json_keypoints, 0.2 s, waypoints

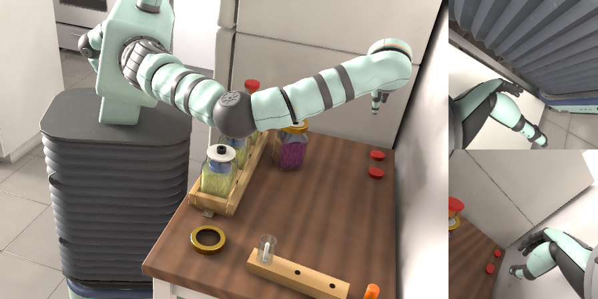R 603 -349 1090, 16 23 -96, 47 83 28, 30, tips 12 18 105, 18 61 106, 3 60 105. L 53 284 513, 0 0 -100, -65 76 0, 81, tips 13 10 103, 18 -89 104, 3 -89 105. Base. Camera 183 -1212 1521, 9 83 -55, 100 -5 8
{"right": {"points": [583.5, -376.9, 1205.3, 591.3, -370.0, 1083.2, 615.0, -328.1, 1097.4], "thumb": [12.2, 17.7, 104.6], "index": [18.3, 60.6, 105.7], "middle": [2.9, 60.4, 105.5]}, "left": {"points": [53.3, 284.3, 633.3, 20.7, 322.7, 513.3, 85.7, 245.9, 513.3], "thumb": [12.7, 10.3, 103.3], "index": [17.8, -89.0, 104.3], "middle": [3.4, -89.5, 105.3]}, "base": [0.0, 0.0, 0.000]}

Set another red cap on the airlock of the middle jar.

{"right": {"points": [653.3, -327.7, 1191.8, 647.8, -328.1, 1069.3, 678.3, -288.8, 1078.3], "thumb": [12.4, 17.2, 104.6], "middle": [3.0, 60.5, 105.4]}, "left": {"points": [53.0, 284.7, 633.3, 20.5, 323.0, 513.3, 85.5, 246.2, 513.4]}, "base": [0.1, 0.2, 0.000]}
